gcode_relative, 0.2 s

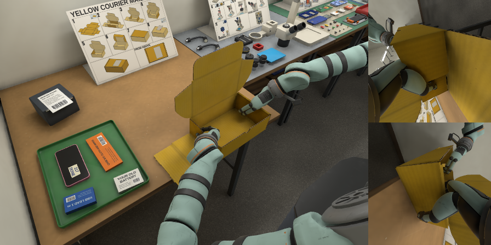R 524 -108 33, 55 2 -83, -4 100 0, 31, tips 13 17 105, 18 61 105, 4 60 106. L 523 109 38, 83 -1 -55, 0 100 -1, 0, tips 11 -33 103, 18 -42 105, 3 -42 104. Base. Camera 117 458 647, 57 -40 -72, -57 -82 0

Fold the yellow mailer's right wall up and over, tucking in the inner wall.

T1 G91 G1 X0.0 Y0.0 Z0.0 A0.0 B0.0 C0.0 S22.9
T1 M100 (thumb) 0.1 3.1 -0.1
T1 M100 (index) -0.1 -2.8 0.1
T1 M100 (middle) 0.0 -4.0 0.0
